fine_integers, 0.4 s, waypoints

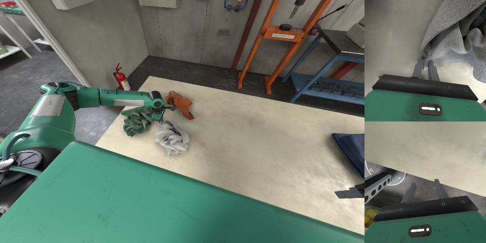R 328 -499 1021, 1 0 -100, 48 -88 0, 50. L 538 300 816, 0 -1 -100, -100 -6 0, 16. Base. Head 17 54. Camera 123 20 1491, 55 17 -82, 30 -95 0
32784,-49918,102119,-30431,-7704,-113,4961,53779,29956,81574,22789,-21561,70,1622,0,0,0,3018,9510

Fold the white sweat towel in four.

32807,-49912,102112,-30441,-7705,-112,4961,53429,29993,81307,22768,-21559,24,1486,-1,1,1,3013,9509
